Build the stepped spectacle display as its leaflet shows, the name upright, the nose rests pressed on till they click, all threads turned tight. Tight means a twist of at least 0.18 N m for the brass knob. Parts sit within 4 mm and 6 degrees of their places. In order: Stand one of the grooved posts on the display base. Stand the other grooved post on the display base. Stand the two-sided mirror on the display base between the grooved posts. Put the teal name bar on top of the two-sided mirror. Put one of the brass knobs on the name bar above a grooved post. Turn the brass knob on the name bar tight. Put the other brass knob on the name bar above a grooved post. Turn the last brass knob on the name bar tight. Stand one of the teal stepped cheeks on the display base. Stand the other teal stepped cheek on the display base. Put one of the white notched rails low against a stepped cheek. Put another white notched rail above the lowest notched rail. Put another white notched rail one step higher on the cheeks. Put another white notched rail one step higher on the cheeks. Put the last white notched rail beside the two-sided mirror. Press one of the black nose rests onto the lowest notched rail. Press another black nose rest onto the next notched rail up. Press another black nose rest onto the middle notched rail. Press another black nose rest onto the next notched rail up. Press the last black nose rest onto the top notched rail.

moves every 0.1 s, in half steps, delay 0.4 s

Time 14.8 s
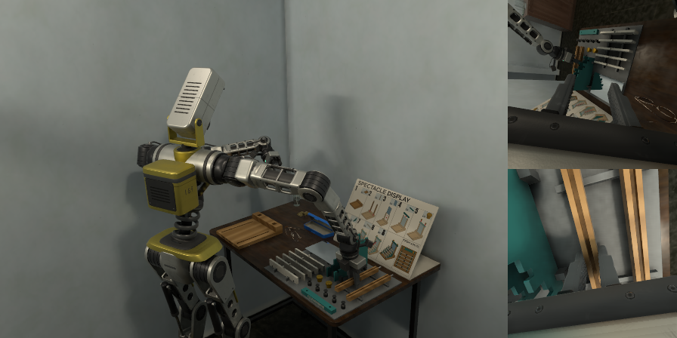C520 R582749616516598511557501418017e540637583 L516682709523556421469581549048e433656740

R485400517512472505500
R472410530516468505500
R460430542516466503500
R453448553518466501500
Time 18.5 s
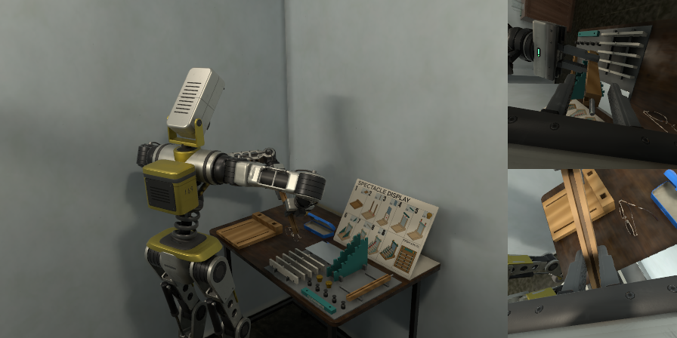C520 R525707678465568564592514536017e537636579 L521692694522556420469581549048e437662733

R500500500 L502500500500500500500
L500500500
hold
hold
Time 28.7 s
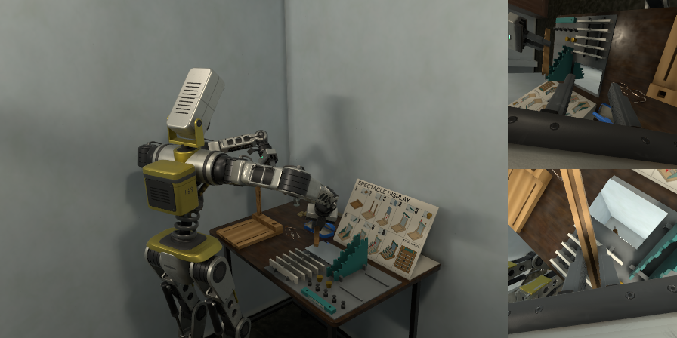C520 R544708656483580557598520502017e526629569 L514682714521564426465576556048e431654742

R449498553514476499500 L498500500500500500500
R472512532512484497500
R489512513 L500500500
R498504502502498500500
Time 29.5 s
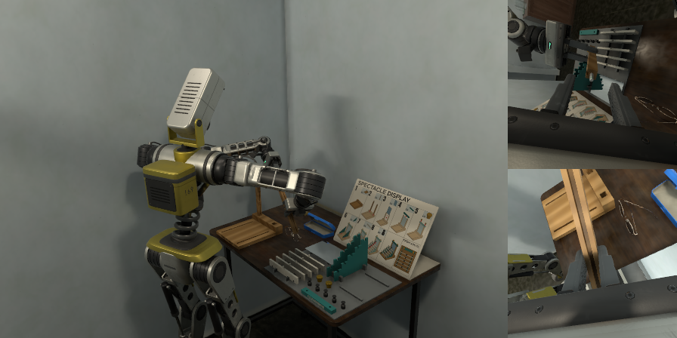C520 R524707678466569564593513535017e537635579 L516682709523556421469581549048e433657740

L509518475
L510524465500500498500
L512528461
L512528461
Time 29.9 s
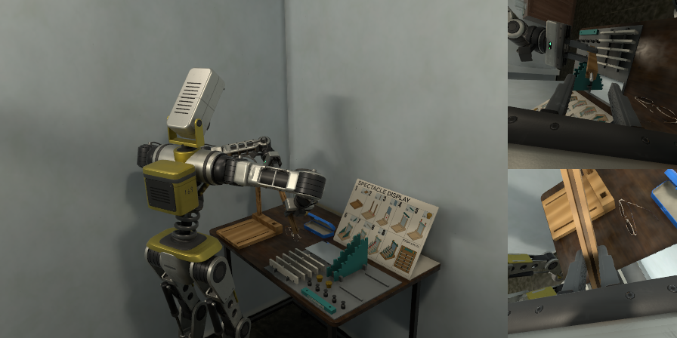C520 R524707678465569564592514536017e537635579 L516682709523556421469581549048e433657739

L510526461
L508522467
L507518478
L503510490
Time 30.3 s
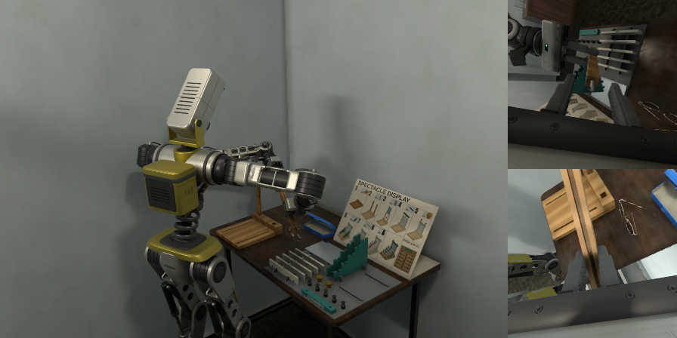C520 R524707678465569564592514536017e537635579 L518688701523556421470582549048e434661736

L502502498
hold
L500498500500500500460
L500500500500500500460
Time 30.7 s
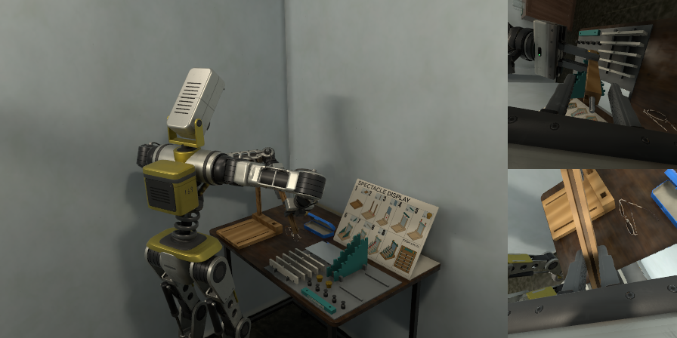C520 R524707678465569564592514536017e537635579 L520692694523556420470582549048e435663734

L500500500500500500460
L500500500500500500483
hold
hold
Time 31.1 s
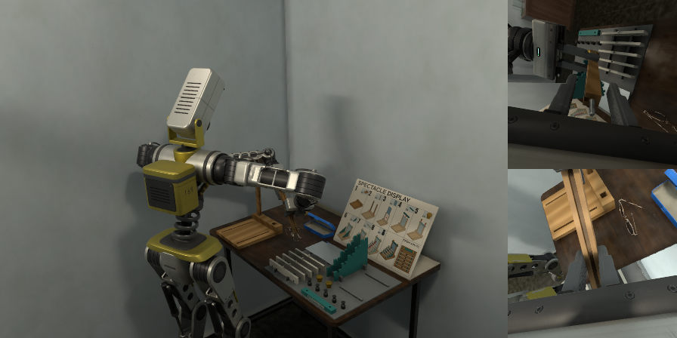C520 R524707678465569564592514536017e537635579 L520692694523556421470582549017e436663734

hold
hold
R500500500500500500527
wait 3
R504492492
R511476479
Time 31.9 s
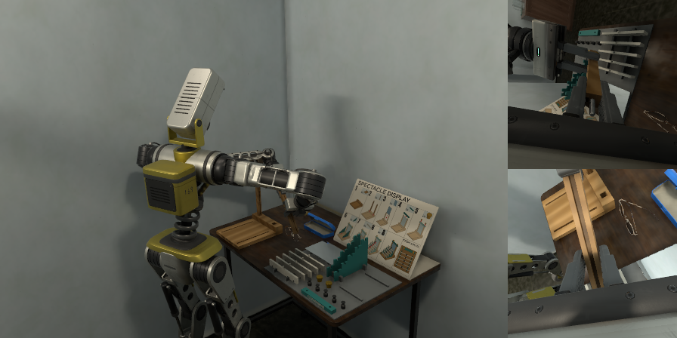C520 R524707678465569564592514536044e537635579 L520692694523556421470582549017e436663734

R518466471496504500500
R524468473492508496500
R523488487486514495500 L500500506504498502500
R522516507479522491500 L497500516508492508500
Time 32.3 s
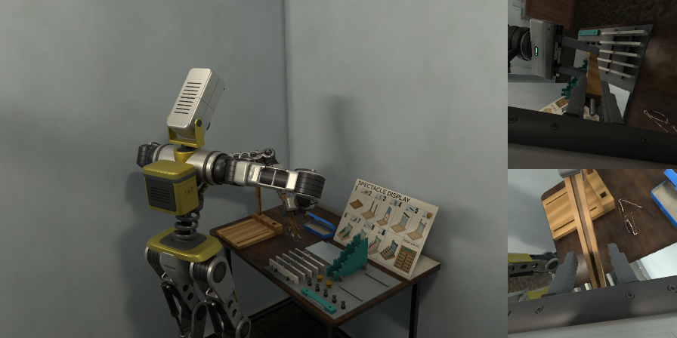C520 R526703675466569564593514535044e535634577 L520692694523556421470582549017e436663734

R521532519479526489500 L496502526513486513500
R519536523479528489500 L494502534517480519500
R521536521479528487500 L492500539519478521500
R521536521477528487500 L490500541521478521500
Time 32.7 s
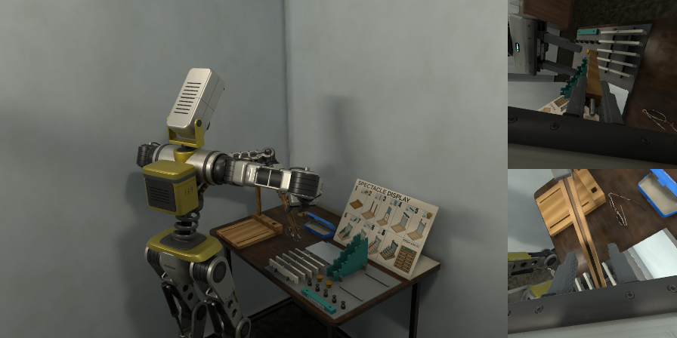C520 R531703673478578558597512521044e533632575 L520692697524561424464578551017e435662735

R521536521477530487471 L490500541521478521500
R523534521479530487500 L490500541521478521500
R523534519479530487500 L490500541519480519500
R521534519479528487500e528532566 L490500541521480519500
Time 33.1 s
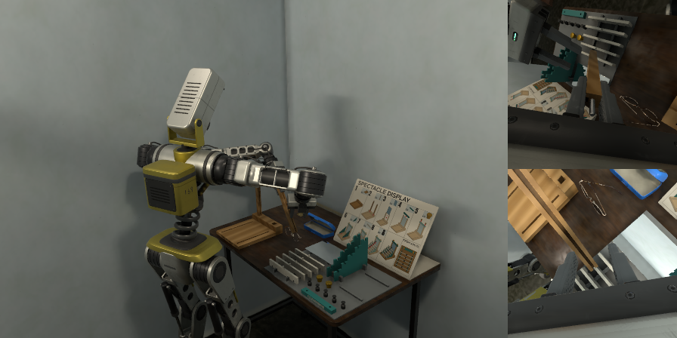C520 R535710677494587548600506502044e540636584 L518692704525574437447565555017e433656740

R519534519477528487500 L488500541521478521500
R519532519477528487500 L488498541521478521500
R519534515477528487500 L488498541521478521500
R519534515479528487500 L488498539519478521500
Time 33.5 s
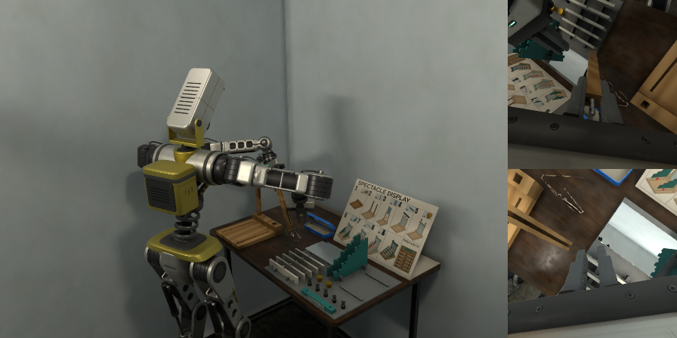C520 R540718682512594533598495480015e547644597 L516692713522586454429546554017e432649742

R517534517479528487500 L488498541521478521500
R517532517477528489500 L488500541521478519500
R517530517477526489500 L488508541521476517500
R517530517479526487500 L488518541523476515500
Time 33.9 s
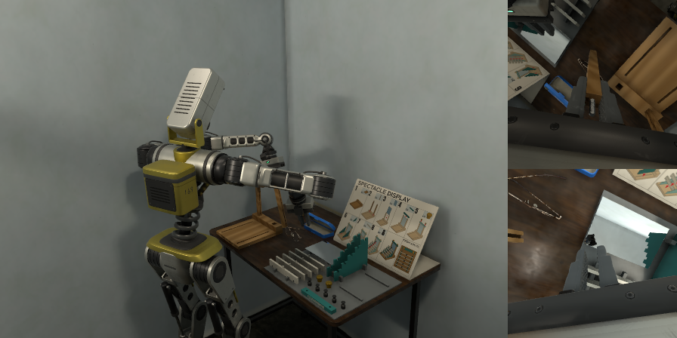C520 R545725686526596512590481461015e551651613 L514692722513595472415525546017e434642741

R515532517479528487500 L490522537523478513500
R515532517477528487500 L494522528519482509500
R515530515477526487500 L495516520510466505500
R515530515479526487500 L498508508504430502500
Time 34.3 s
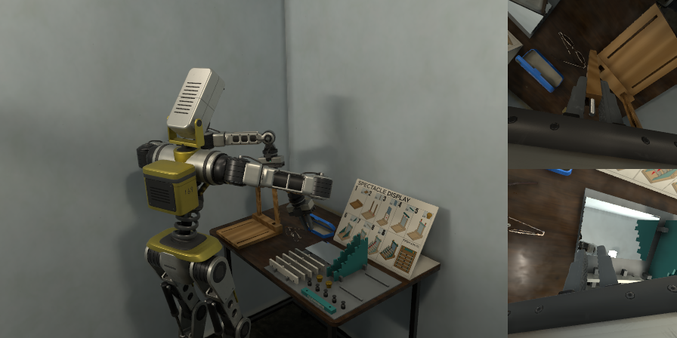C520 R548733689535593490578465448015e550658630 L511694732504599490405507532017e437638739

R515530517479528487500 L500500502502404500500
R515530517479528487500 L500498498500398500500
R513532515481524487500 L500500500500396500500
R509540510483520485500 L500500500500396500500
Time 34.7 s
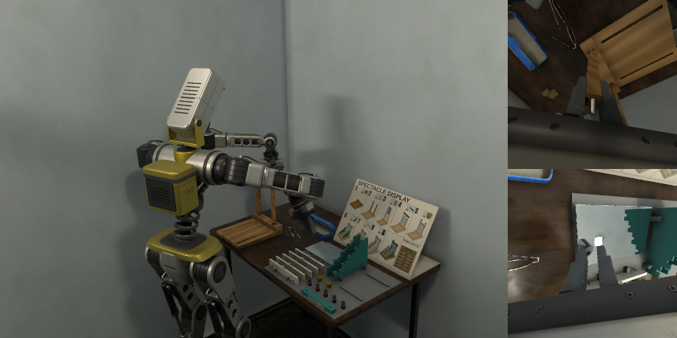C520 R552740693538586466562449440015e544665646 L510698736500600500400500500017e438638738

R506534504487514489500 L500500498500396498500
R504516502496506494500 L500500500500396498500
L500498500500396500500
L500498500500396500500
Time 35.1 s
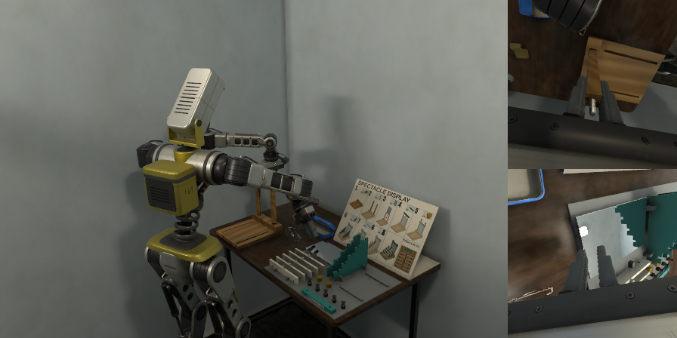C520 R554747696538575446544434439015e533672662 L510697736500600500430500429017e438638738

L500500500500396500500
L500500500498396500500
L500500500500420500500
L500500500500462500500
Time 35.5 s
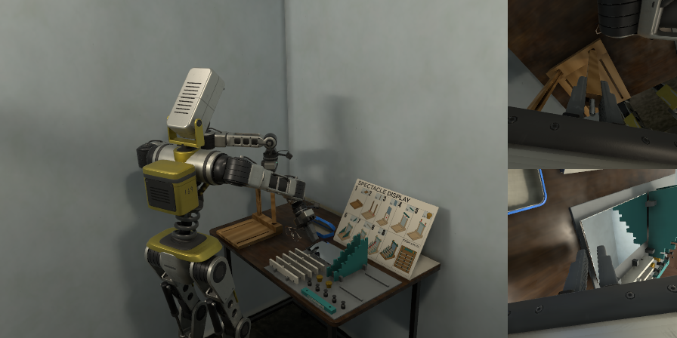C520 R555749696538573443541432439015e530673665 L510697736500600500502500400017e438637738

hold
hold
L500502500
L500506500
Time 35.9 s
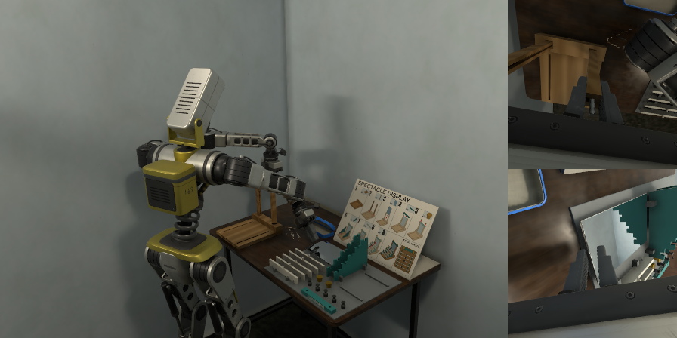C520 R555749696538573444541432439015e530673665 L510697736500600500555500417017e438637738

L500508500
L500510500
L502510502
L502510502
L500510500
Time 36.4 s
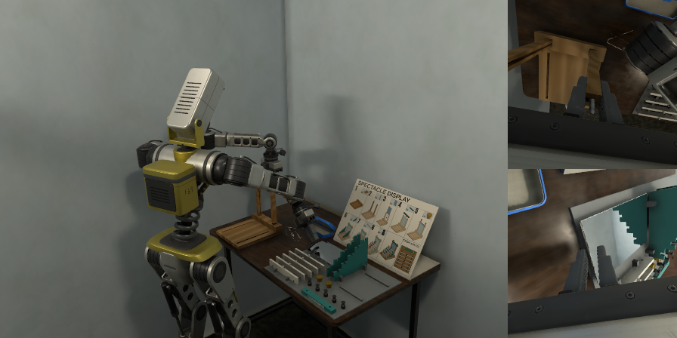C520 R555749696538573444541432439015e530673665 L510698736500600500556500417017e438638738

L500510500
L500510500
L500510500
L500510500
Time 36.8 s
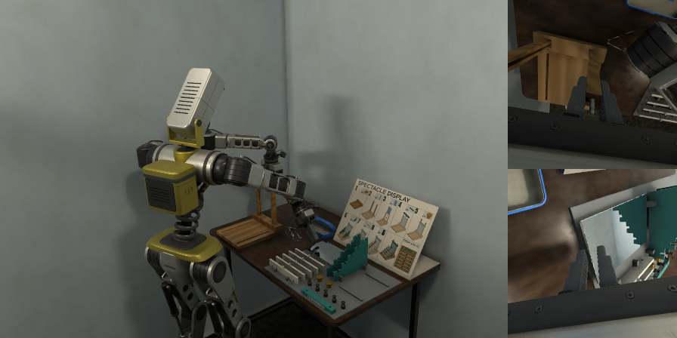C520 R555749696538573444541432439015e530673665 L510701736500600500556500417017e439639738

L500508500
L500508500
L502510500
L502510500
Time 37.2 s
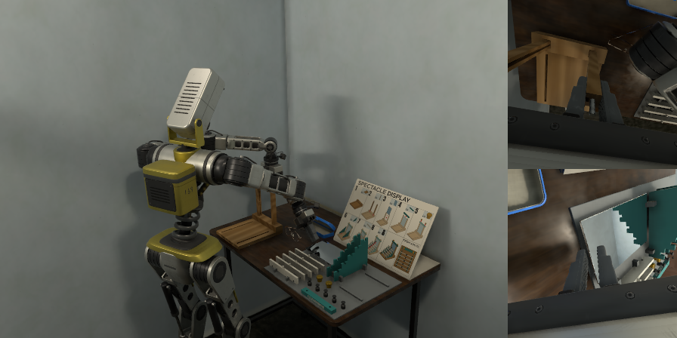C520 R555749696538573444541432439015e530673665 L510703736500600500555500417017e439640738

L500510500
L500510500
L500510500
L500510500
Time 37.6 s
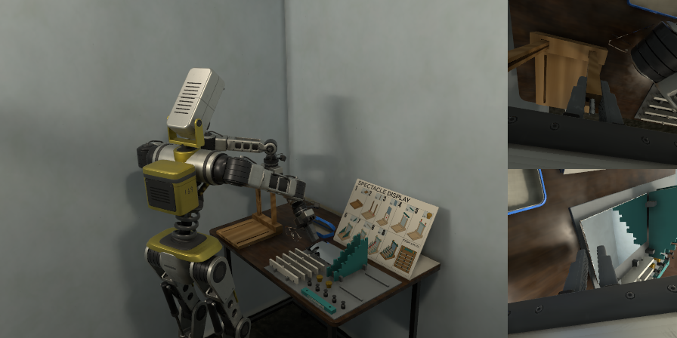C520 R555749696538573444541432439015e530673665 L510705736500600500556500417017e439641737

hold
hold
L500500500
hold
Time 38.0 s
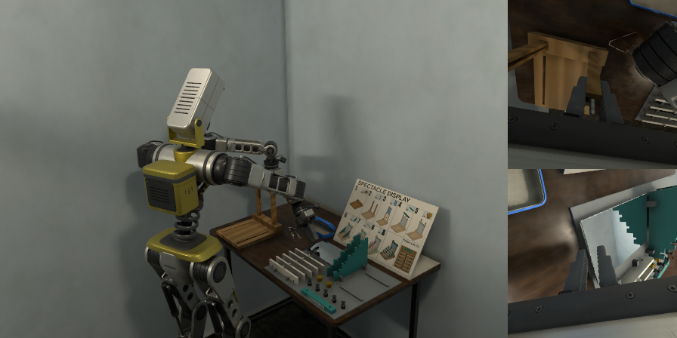C520 R555749696538573444541432439015e530673665 L510707736500600500556500417017e439642737

hold
hold
L500500500500500500531
hold
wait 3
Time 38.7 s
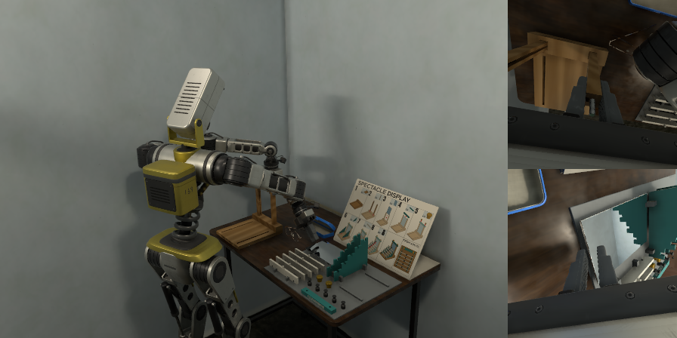C520 R555749696538573444541432439015e530673665 L510707736500600500556500417044e439642737

hold
R502508496
R505516490498500502500
R507518490
R506514492
R504508494
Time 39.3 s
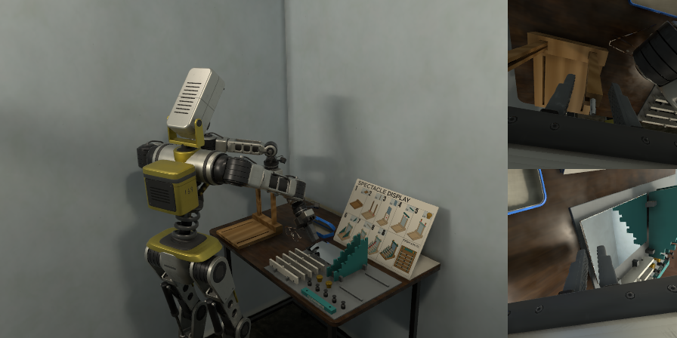C520 R555750696538573444541432439015e530674665 L510707736500600500556500417048e439642737

R504504496
hold
R502502500500500500485
hold
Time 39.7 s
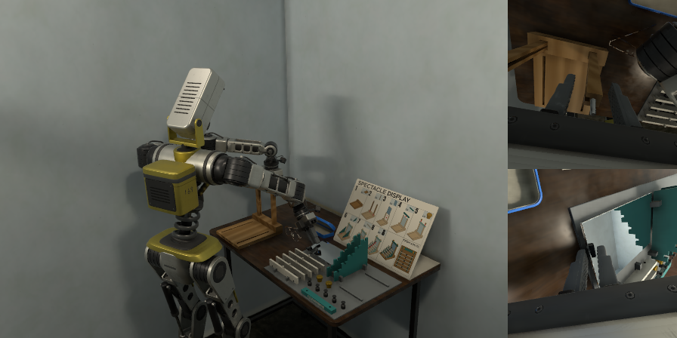C520 R556753694538573443542432440015e530675664 L510707736500600500556500417048e439642737

hold
hold
R502500498500500500500
R502490498
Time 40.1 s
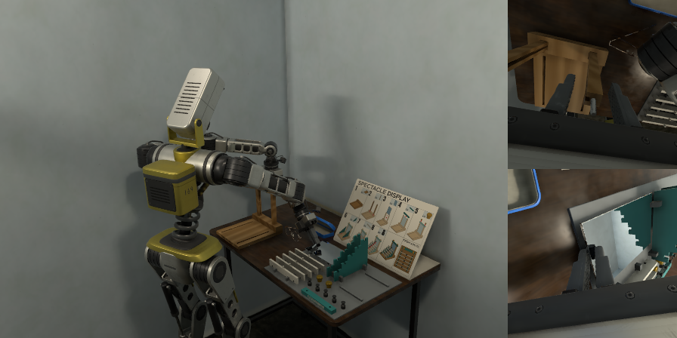C520 R556753694538573443541432440009e529675664 L510707736500600500556500417048e439642737

R502480498
R502472498504500502500
R502466496506500504500
R506460494506500506500
R508458492506500506500
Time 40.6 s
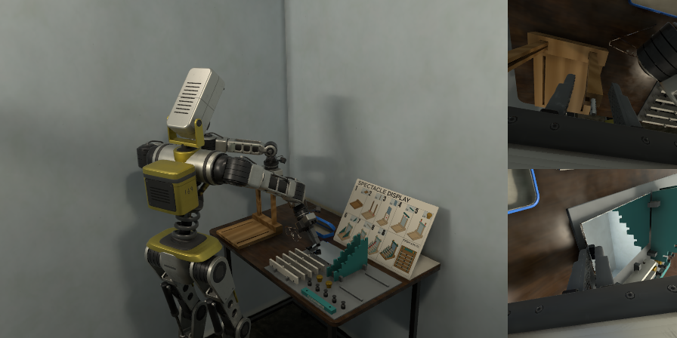C520 R557751694538572442541431440009e531674663 L510707736500600500556500417048e439642737

R508462492506500506500
R506472492506500506500
R502484496
hold
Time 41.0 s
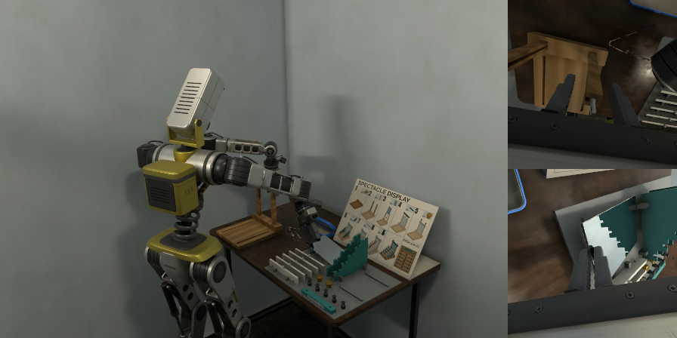C520 R558743692537575445543434438007e538669657 L510707736500600500556500417048e439642737

hold
hold
R506484494504500502500 L500476500
R511466485506500506500 L500448500
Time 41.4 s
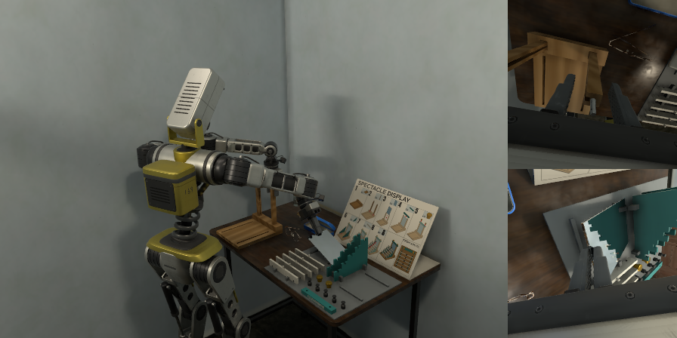C520 R558738691535578448544437436006e541667653 L510707736500600500556500417048e439642737

R517452477508502508500e531464454 L500422500
R520446469510500507500 L502406502502500498500
R526444462513500509500 L505402514506500492500
R530446458513500509500 L508402528511500485500
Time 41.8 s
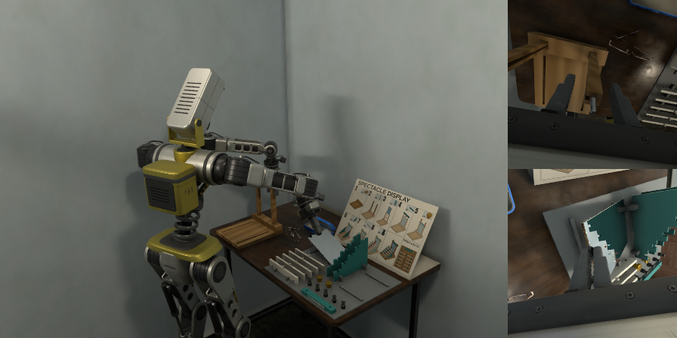C520 R559735690534579449545438435006e543665650 L510703736500600500555500417048e438639738

R533450454513500509500 L508402536515500479500
R535454450513502509500 L510404537515500477500
R535460448517502513500 L512404537515500477500
R535466450523500517500 L512404539517500477500
